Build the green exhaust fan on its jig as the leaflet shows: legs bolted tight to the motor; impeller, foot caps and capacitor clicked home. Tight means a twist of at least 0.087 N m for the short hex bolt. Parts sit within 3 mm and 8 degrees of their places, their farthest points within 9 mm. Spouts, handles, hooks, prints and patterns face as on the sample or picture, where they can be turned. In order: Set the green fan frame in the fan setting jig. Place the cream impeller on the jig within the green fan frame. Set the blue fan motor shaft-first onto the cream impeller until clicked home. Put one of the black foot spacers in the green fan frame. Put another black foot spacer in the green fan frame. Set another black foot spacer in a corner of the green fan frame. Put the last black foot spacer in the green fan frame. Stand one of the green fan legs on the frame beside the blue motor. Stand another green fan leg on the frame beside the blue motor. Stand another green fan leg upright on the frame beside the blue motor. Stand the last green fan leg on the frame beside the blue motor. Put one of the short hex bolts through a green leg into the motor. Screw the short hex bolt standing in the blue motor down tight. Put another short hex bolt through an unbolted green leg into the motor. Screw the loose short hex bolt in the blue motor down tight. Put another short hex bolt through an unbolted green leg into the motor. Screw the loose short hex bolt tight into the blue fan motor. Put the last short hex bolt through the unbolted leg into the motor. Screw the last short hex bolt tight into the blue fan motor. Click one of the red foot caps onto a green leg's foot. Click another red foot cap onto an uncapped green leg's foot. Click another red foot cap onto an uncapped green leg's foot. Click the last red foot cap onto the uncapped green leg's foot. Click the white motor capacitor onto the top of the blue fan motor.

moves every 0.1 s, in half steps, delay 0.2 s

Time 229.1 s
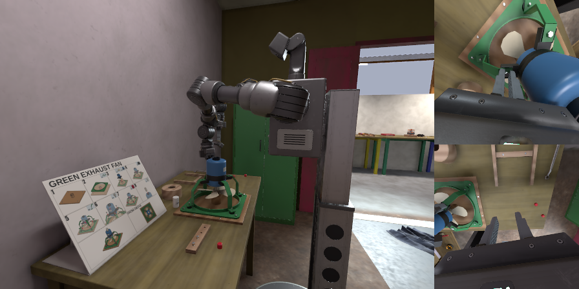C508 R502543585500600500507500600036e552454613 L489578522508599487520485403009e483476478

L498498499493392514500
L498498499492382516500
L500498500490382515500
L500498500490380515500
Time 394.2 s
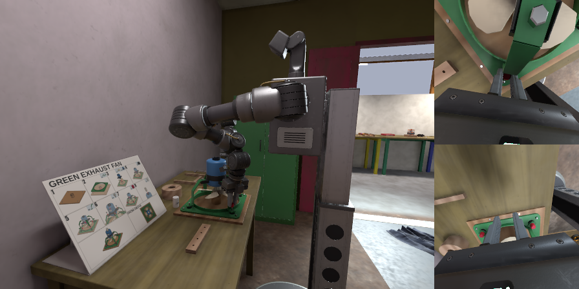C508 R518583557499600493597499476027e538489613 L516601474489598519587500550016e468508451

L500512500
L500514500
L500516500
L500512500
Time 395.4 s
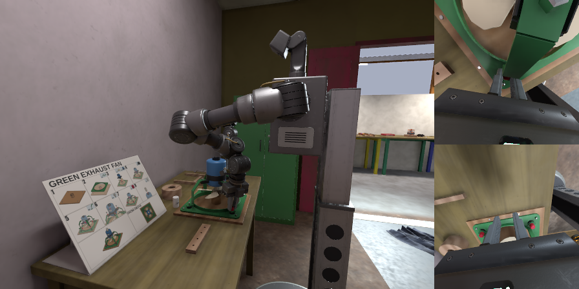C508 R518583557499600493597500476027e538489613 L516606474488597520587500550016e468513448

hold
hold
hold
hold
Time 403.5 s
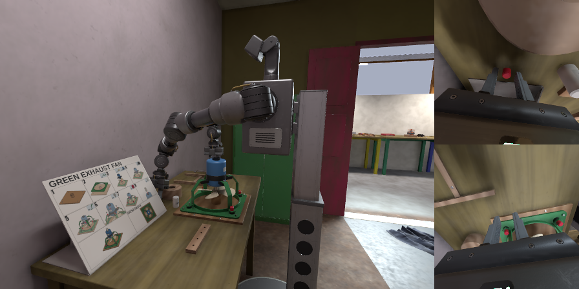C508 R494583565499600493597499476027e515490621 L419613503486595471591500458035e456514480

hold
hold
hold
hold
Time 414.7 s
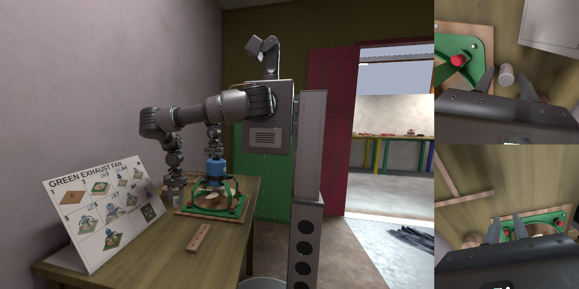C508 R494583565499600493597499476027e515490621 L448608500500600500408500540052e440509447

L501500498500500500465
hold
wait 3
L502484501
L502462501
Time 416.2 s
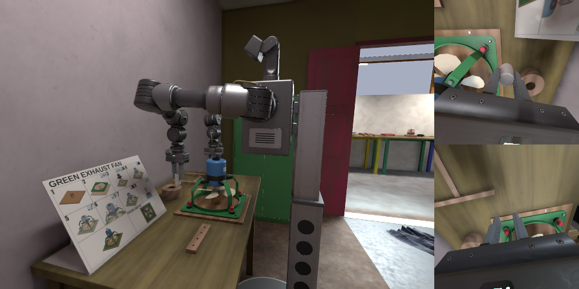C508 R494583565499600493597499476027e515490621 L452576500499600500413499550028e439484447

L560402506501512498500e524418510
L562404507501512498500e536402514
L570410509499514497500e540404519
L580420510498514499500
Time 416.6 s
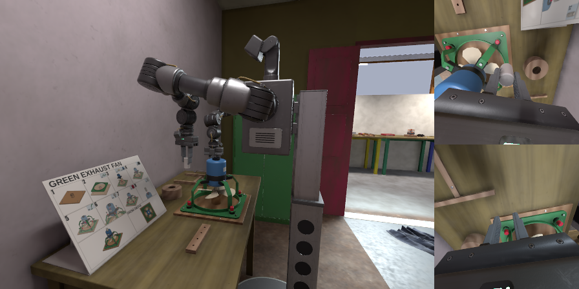C508 R494583565499600493597499476027e515490621 L462558501499600500418499557028e442466449

L596440511498514499500
L606460512500514500500
L613480513501514498500
R500500500 L606496512501514498500
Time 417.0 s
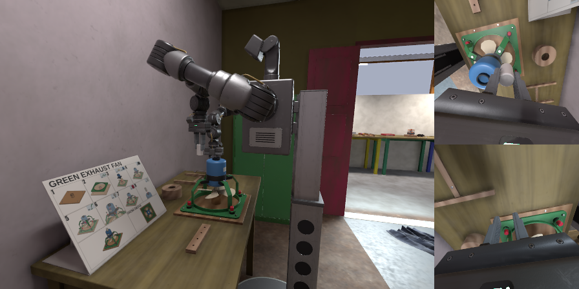C508 R494583565499600493597499476027e515490621 L478543503499600500423499564028e450450454

L570516509499510497500
L531528505498506499500e511514535
L506524501e502512514
hold
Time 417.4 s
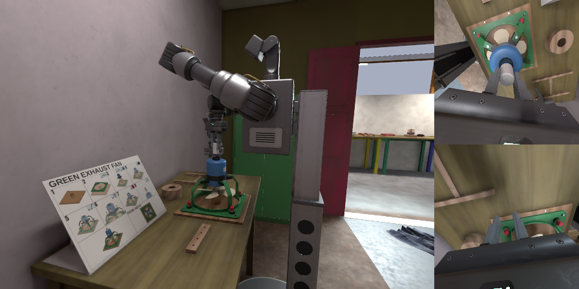C508 R494583565499600493597499476027e515490621 L498542505499600499430500571028e457447466

hold
hold
L502500501
hold
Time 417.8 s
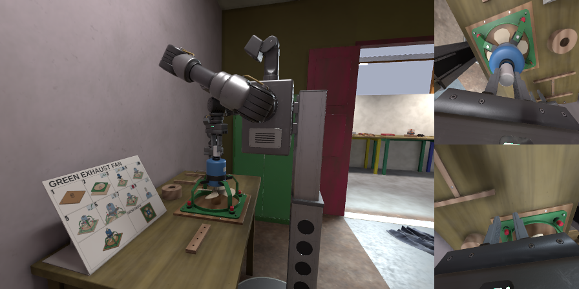C508 R494583565499600493597499476027e515490621 L498544505500600499430500572028e458449468

hold
L496500500503500499500
L496502500
L497506501
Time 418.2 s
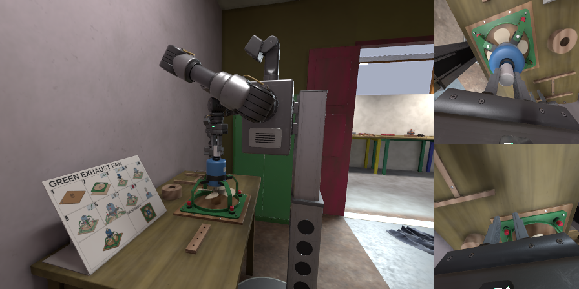C508 R494583565499600493597499476027e515490621 L499544506499600499430500572028e458449468

L500510500
L500512500
L500512500
L500512500
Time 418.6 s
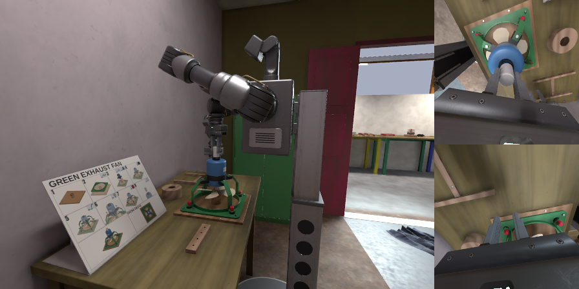C508 R494583565499600493597499476027e515490621 L498546506500600500430500572028e457450468

L500512500
L499516502
L500512500
L502512501
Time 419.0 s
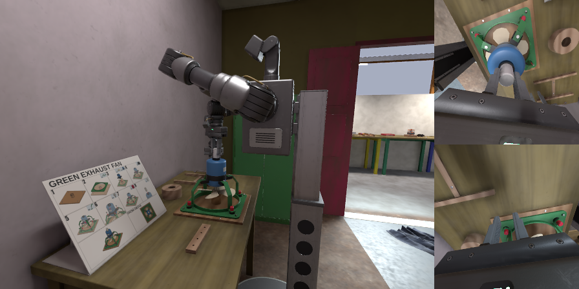C508 R494583565499600493597499476027e515490621 L498548505500600500430500572028e456452469

L502516501
L499520502
L499524502
L501528503
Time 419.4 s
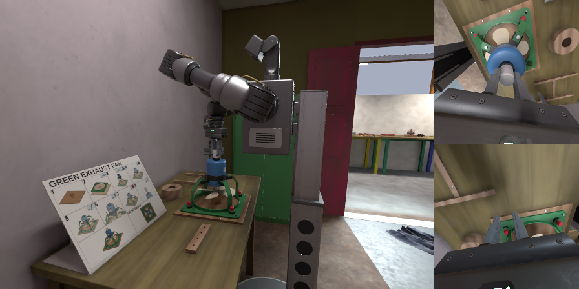C508 R494583565499600493597499476027e515490621 L498549505499600500430499571028e456453470

L501534503
L496500503
L499500502
hold
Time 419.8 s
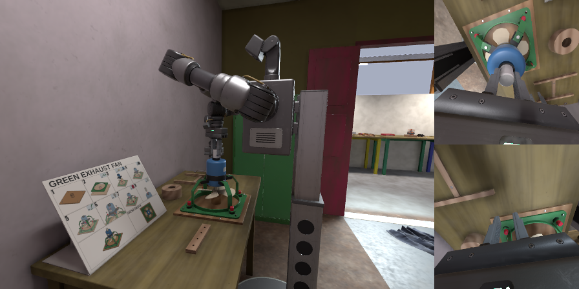C508 R494583565499600494597500476027e515490621 L498549505499600500430499571028e456453470

hold
hold
hold
L501502503500500500516
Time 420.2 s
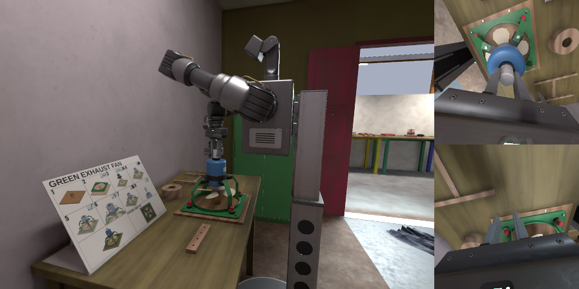C508 R494583565499600493597499476027e515490621 L498549505500600500430500572028e456453469

hold
hold
hold
hold
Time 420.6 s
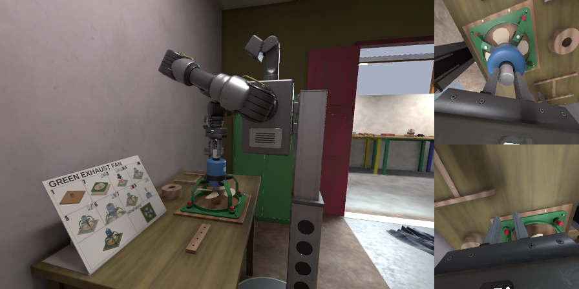C508 R494583565499600493597499476027e515490621 L498549506500600500430500572039e456453470

hold
hold
hold
L500482500
L498464499
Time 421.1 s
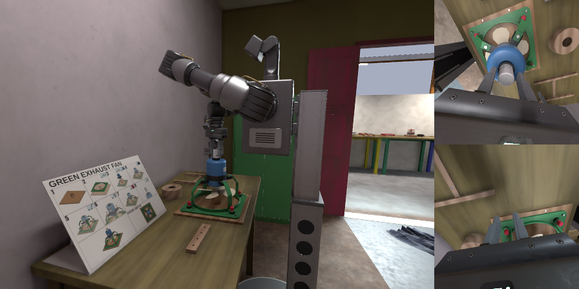C508 R494583565499600493597499476027e515490621 L498549506500600500430500572044e456453470

L496440495
L489428487
L459434465
L431454442
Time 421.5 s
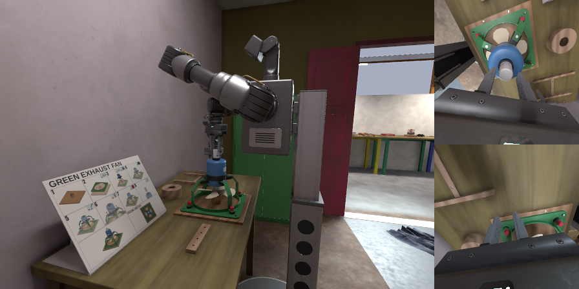C508 R494583565499600493597499476027e515490621 L498543506500600500430500572044e457448467

L411466424e466484374
L411470424e474488376
L429476438e483492399
L452482457e491498430
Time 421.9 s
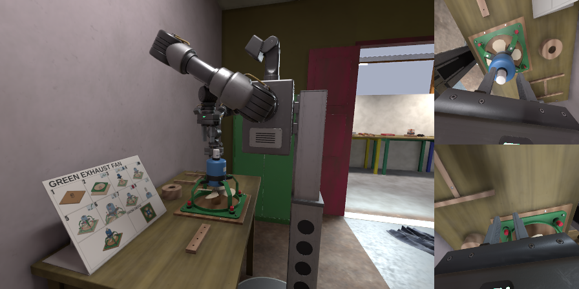C508 R494583566499600493597499476027e515490621 L489533498500600500430499572044e453442447

L475490478e496498464
Le499498488
L499500502500500500500
hold
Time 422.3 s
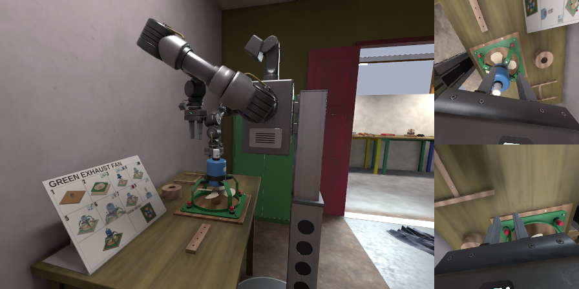C508 R494583565499600493597499476027e515490621 L475528486500600500430500572044e451441432

L500500500
hold
hold
hold
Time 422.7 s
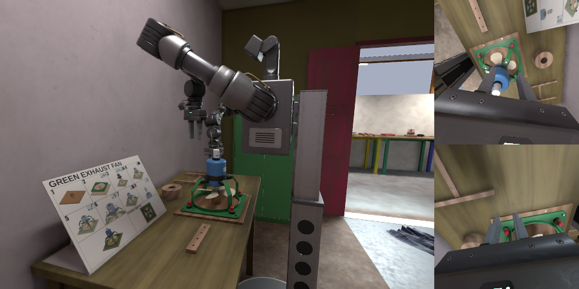C508 R494583565499600493597499476027e515490621 L475528486500600500430500572044e451441432

hold
hold
hold
hold
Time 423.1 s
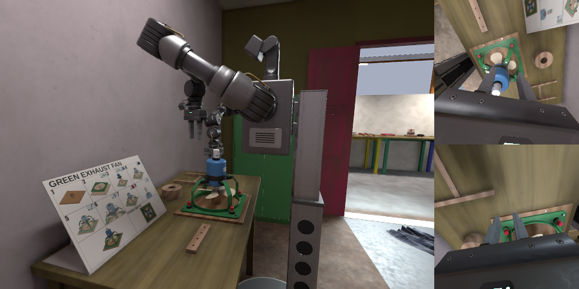C508 R494583565499600493597499476027e515490621 L475528486500600500430500572044e451441432

hold
hold
hold
hold
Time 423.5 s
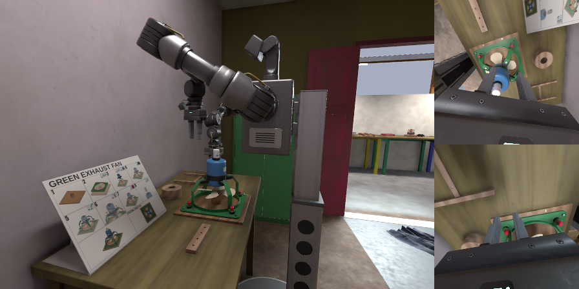C508 R494583565499600493597499476027e515490621 L475528486500600500430500572044e451441432

done
